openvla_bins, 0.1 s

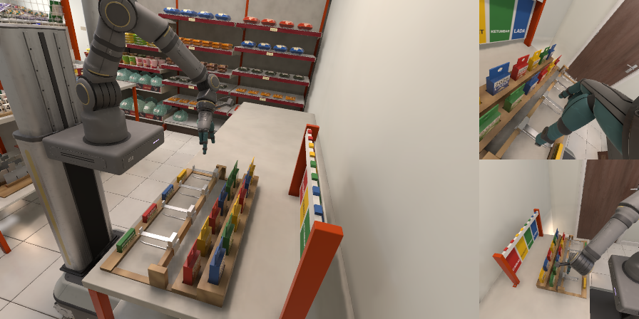R -107 -47 788, 8 89 45, -23 45 -86, 54, tips 13 -7 104, 13 82 106, 5 37 62. Base. Camera 1313, 11 -87 -48

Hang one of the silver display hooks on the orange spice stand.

129 132 131 125 133 118 124 128 131 128 128 127 128 128 128 128 128 128 128
